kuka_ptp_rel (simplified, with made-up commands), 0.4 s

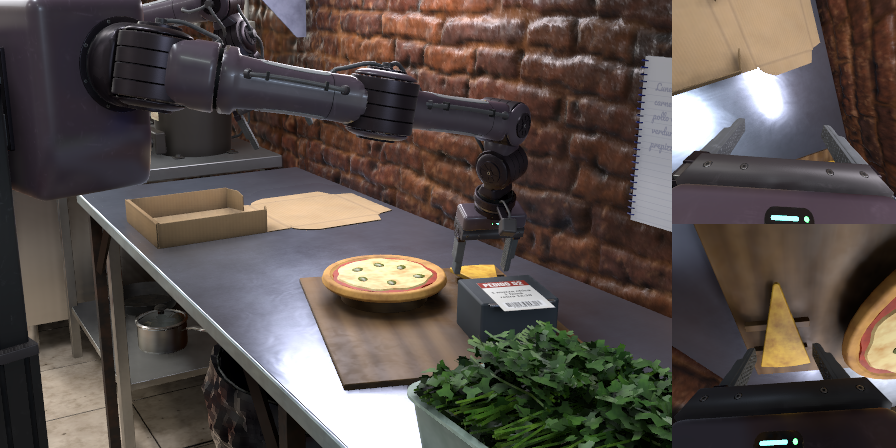R joints 77 39 -87 43 -67 13 38, 652 -332 49, 19 29 -94, -83 55 0, 80. L joints 95 38 -81 102 -84 -17 23, 572 117 249, 46 -8 -88, 67 -62 41, 110. Torso joints 807. Base. Camera -499 -1160 519, 67 69 -27, 72 -69 -1

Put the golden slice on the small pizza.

R: PTP_REL {A1 -1.43, A2 -1.30, A3 -0.41, A4 -2.40, A5 1.52, A6 0.63, A7 -1.02}
